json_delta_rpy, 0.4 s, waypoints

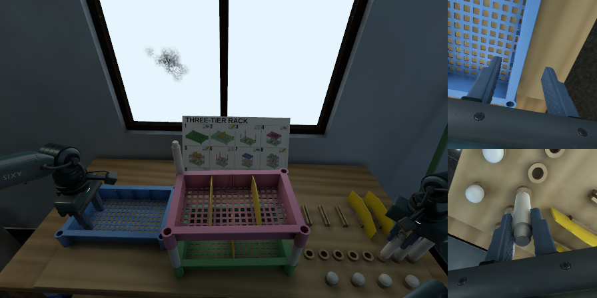R 235 -588 119, 0 0 -100, 93 36 0, 22. L 583 168 159, 0 0 -100, -92 40 0, 50. Base. Head -22 37. Camera 110 -32 665, 75 -29 -60, -37 -93 0

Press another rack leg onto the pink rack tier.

{"right": {"position": {"x": 2.2, "y": 7.5, "z": 50.9}, "grip": 0.00}, "left": {"position": {"x": 0.1, "y": -0.1, "z": 0.0}}, "base": {"forward": -0.1, "left": -0.1, "turn_left": 0.0}}
